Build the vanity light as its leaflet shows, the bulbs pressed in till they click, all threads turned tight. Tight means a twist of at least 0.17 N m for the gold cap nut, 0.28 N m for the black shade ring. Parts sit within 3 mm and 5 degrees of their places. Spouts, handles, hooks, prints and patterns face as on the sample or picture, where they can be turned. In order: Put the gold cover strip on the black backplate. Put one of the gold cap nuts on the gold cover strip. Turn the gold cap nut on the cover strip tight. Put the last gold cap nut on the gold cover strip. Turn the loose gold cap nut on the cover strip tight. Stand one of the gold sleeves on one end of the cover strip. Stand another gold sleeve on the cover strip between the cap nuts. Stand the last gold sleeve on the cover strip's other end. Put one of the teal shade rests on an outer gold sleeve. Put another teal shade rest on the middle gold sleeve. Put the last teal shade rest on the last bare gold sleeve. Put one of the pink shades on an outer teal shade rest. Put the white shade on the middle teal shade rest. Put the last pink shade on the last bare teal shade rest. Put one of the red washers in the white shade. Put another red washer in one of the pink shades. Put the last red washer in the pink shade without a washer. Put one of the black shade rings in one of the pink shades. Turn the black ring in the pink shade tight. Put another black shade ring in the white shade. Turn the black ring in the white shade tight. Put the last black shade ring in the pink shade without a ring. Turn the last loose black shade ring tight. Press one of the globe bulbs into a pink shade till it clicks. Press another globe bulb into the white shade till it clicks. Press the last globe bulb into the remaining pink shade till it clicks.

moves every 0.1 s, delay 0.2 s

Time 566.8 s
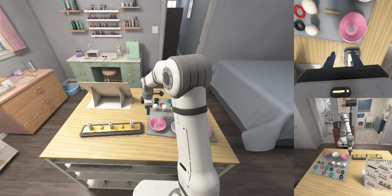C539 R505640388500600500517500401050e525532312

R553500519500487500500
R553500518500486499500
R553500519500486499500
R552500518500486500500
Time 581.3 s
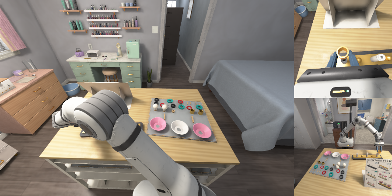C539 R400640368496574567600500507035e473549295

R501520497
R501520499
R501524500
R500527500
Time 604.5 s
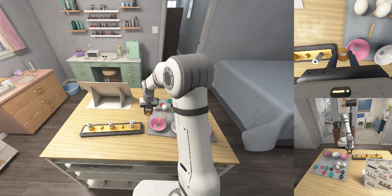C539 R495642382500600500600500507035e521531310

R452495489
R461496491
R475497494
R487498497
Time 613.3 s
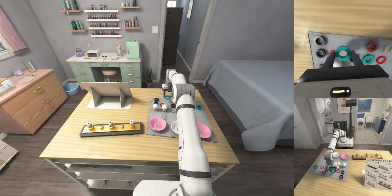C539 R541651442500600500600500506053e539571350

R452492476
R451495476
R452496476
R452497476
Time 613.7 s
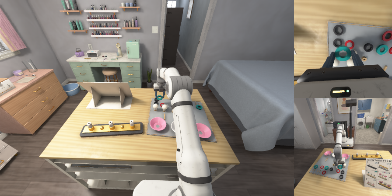C539 R523647433500600500600500506053e532562344

R452497476
R451497476500500500500
R451497476
R452497476
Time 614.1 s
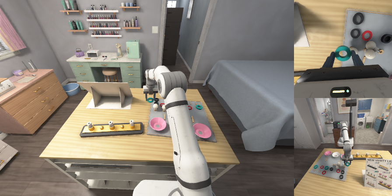C539 R503645423500600500600500506053e522555338

R452497476
R452497476
R451497476
R451497476
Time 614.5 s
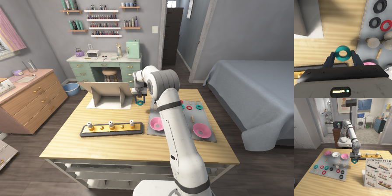C539 R482644412500600500600500506053e512551332

R451497476
R452497476
R452497476
R452497476
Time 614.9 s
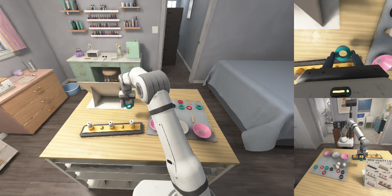C539 R461643402500600500600500506053e503550327

R451497476
R451498476
R451498476
R452498476
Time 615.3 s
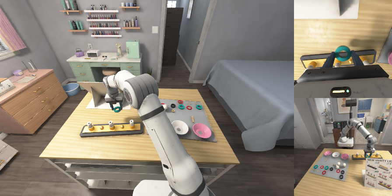C539 R438642390500600500600500506053e491553321

R452497476
R451497476
R452497477
R459498480
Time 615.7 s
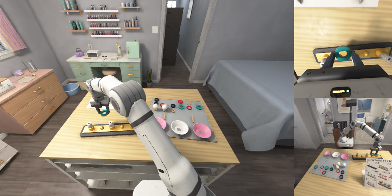C539 R420641381500600500600500506053e483556318

R467498484
R479499490
R489500494
R496500498
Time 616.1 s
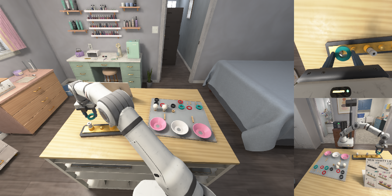C539 R403640372500600500600500506053e473564315

R499499500
hold
R501499500501500500500
hold
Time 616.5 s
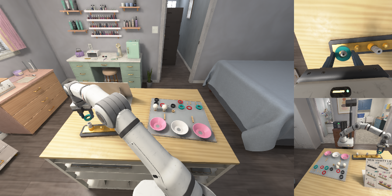C539 R400640371500600499600500506053e472565315

hold
R500504492
R501508484
R501512484
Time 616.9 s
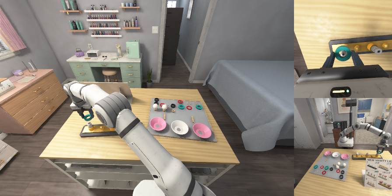C539 R400640371500600500600500506053e472564314

R501516489
R501520495
R500520498
R500519500
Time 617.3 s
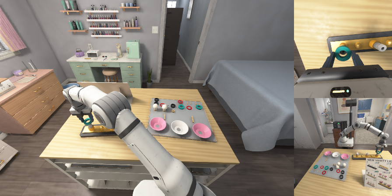C539 R400645365500600500600500506053e472562312

R500519500
R500514500
R500508500
R500503500
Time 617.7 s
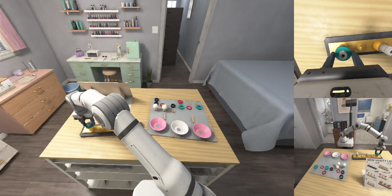C539 R400654365500600500600500506053e470565313

hold
hold
R501501500500500500511
hold
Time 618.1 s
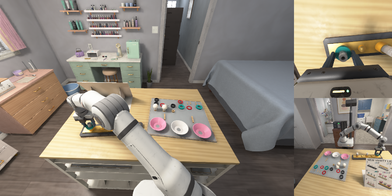C539 R400655365500600500600500506053e470565313

hold
hold
R499493500
R499482500
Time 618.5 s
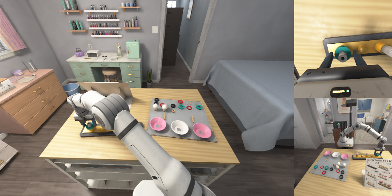C539 R400656365500600500600500506064e470565313

R501475500
R503475500
R513481504500499500500
R529489510500497500500
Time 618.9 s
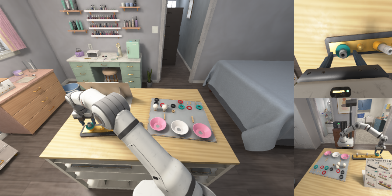C539 R400650365500600500600500506064e471563312

R544494515500496500504
R551497518500496500500
R553499518500496500500
R554500518499496499500
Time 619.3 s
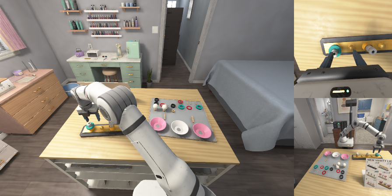C539 R411644369500600500600500510064e478555312

R554499518499496499500
R554499518500496500500
R554499518500496500500
R554499518500495499500
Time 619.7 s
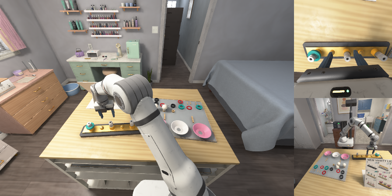C539 R434644377500600500599500516068e491547315

R553500519500495499500
R553500519500496500500
R553500518500496500500
R554499518500496499500
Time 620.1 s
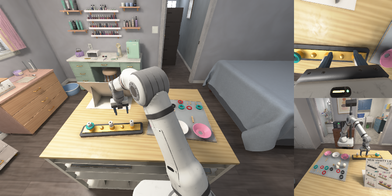C539 R459644386500600500597500523068e505541318

R554499518500496499500
R553500518500496500500
R553500519500496500500
R553500519500496500500
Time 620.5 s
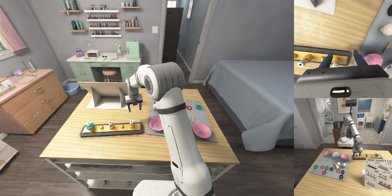C539 R479644393500600500596500528068e513540320

R554500518501496499500
R554499518501496499500
R553499518500496500500
R553500519500496500500
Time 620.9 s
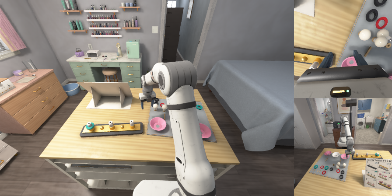C539 R502644401500600500594500534068e523540323

R554501518500496500500
R553500518500496499500
R553500518500496499500
R553502518500496500500
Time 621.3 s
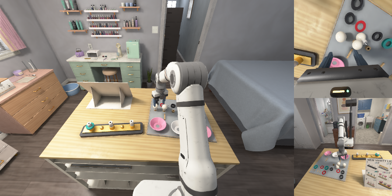C539 R525644409499600500592501540068e533542327

R553505518500496500500
R553510518500495500500
R551517518500495499500
R549523517501496499500
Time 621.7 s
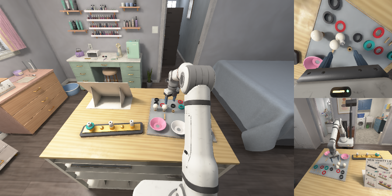C539 R550645418500600500589501546068e546550335

R543525515501496500500
R536524512500497500500
R526519508500498499500
R514512505
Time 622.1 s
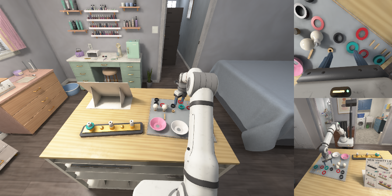C539 R568653424500600500586500551068e554558340

R506505502501499500500
hold
hold
hold
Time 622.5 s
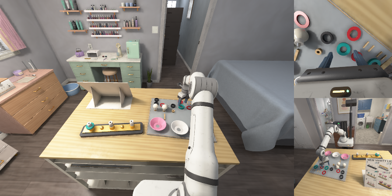C539 R576659427500600500584500554068e558564344

hold
hold
R500508501
R500517501
R500521501
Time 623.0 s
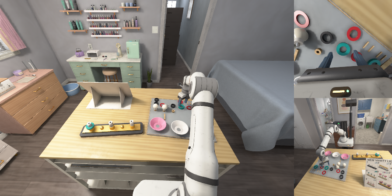C539 R576660427500600500584500553068e558564344

R500518500
R500512500
R500508499
hold
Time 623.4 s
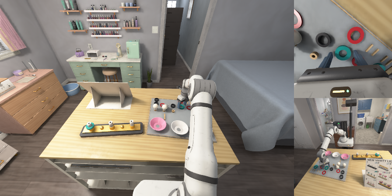C539 R576668428500600500585500553068e558568346

hold
R500499500500500500481
hold
hold
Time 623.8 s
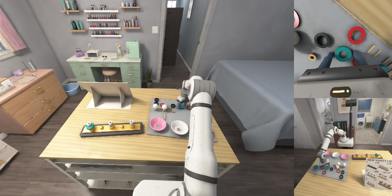C539 R576669427500600500585500553068e558568346

hold
hold
hold
hold
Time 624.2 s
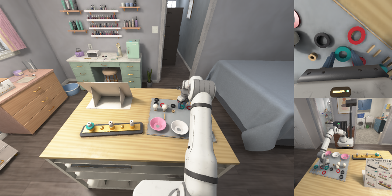C539 R576669427500600500585500553052e558569346

R500500500500500500496
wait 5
R500488500
R499477500
R493471497500501500500
R485471494500502500500
R475467491500503500500
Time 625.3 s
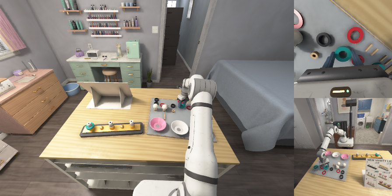C539 R576664427500600500585500553052e558566345

R466464487500505500500
R459467484499505500500
R456472483499505500500
R453479482499505500500
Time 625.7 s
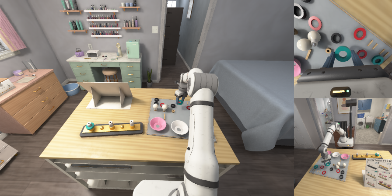C539 R564649423500600501587500548052e550553337

R450486481500505500500
R449493480500505500500
R449497480500505500500
R448499480500505501500
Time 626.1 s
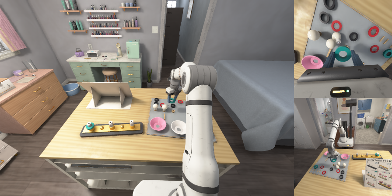C539 R546642416501600500590499543052e542546331

R448499480500505501500
R448499480500505500500
R449500480500505500500
R448500481500505500500
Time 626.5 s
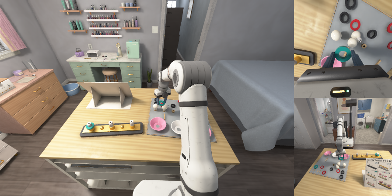C539 R521641406500600500594500535052e530539324

R448500481499505501500
R448500480499505501500
R449500480500505500500
R448499480500505500500
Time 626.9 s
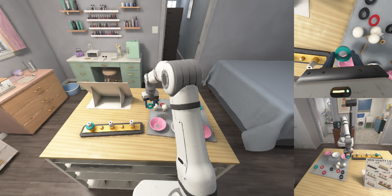C539 R499641398500600500596500528052e521538319

R448499480500505501500
R448500481500505501500
R449500481500505500500
R448500480500505500500
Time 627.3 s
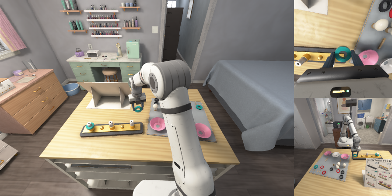C539 R480641390500600500598500521052e514538317

R448500480500505500500
R448500480500505501500
R450500481500504501500
R456500483500504500500
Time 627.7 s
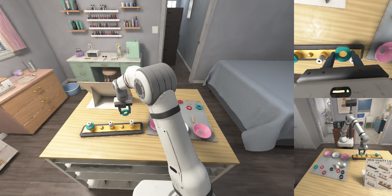C539 R458641382501600500599499514052e503539314

R464500486500504500500
R476500492
R488499496
R496500498
